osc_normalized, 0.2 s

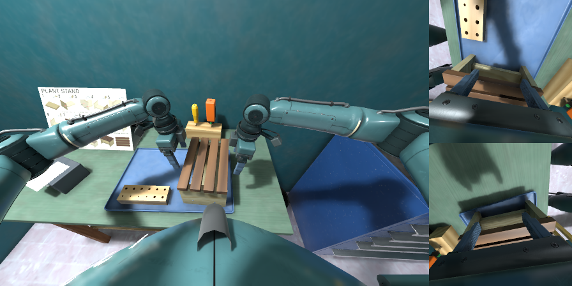R 427 -80 155, 1 13 -99, -100 9 0, 90. L 451 126 156, -1 -13 -99, 100 -9 0, 90. Base. Head 0 45. Camera 111 0 556, 71 0 -71, 0 -100 0

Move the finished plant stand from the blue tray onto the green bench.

[0.000, 0.002, -0.010, 0.000, 0.000, 0.000, -0.63, -0.002, -0.005, -0.001, 0.000, 0.000, 0.000, -0.64, 0.000, 0.000, 0.000, 0.000, 0.000]
